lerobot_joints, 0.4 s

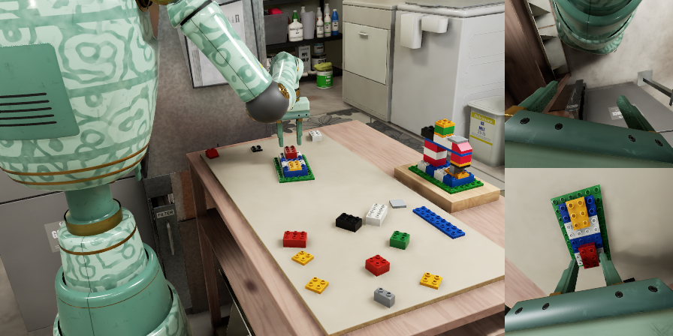R joints 0 33 9 95 72 -117 27, 344 -453 834, 1 0 -100, -13 99 -1, 40. L joints -1 3 -45 103 40 -121 86, 245 32 789, 0 0 -100, 0 100 0, 110. Torso joints 420. Base. Camera -903 -473 1321, 91 10 -41, 7 -99 -8
{"right_j1.pos": -0.1, "right_j2.pos": 32.5, "right_j3.pos": 8.9, "right_j4.pos": 95.5, "right_j5.pos": 71.7, "right_j6.pos": -116.5, "right_j7.pos": 27.0, "right_grip.pos": 37, "left_j1.pos": -0.9, "left_j2.pos": 2.7, "left_j3.pos": -44.7, "left_j4.pos": 102.9, "left_j5.pos": 40.1, "left_j6.pos": -120.9, "left_j7.pos": 86.0, "left_grip.pos": 100, "t1.pos": 420.0, "forward.pos": 0.0, "left.pos": 0.0, "turn_left.pos": 0.0}

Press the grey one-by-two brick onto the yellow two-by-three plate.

{"right_j1.pos": -7.2, "right_j2.pos": 40.1, "right_j3.pos": 17.7, "right_j4.pos": 111.0, "right_j5.pos": 93.2, "right_j6.pos": -134.1, "right_j7.pos": 49.5, "right_grip.pos": 37, "left_j1.pos": -0.9, "left_j2.pos": 2.7, "left_j3.pos": -44.8, "left_j4.pos": 102.9, "left_j5.pos": 40.1, "left_j6.pos": -120.9, "left_j7.pos": 86.1, "left_grip.pos": 100, "t1.pos": 419.9, "forward.pos": -0.1, "left.pos": 0.1, "turn_left.pos": 0.0}
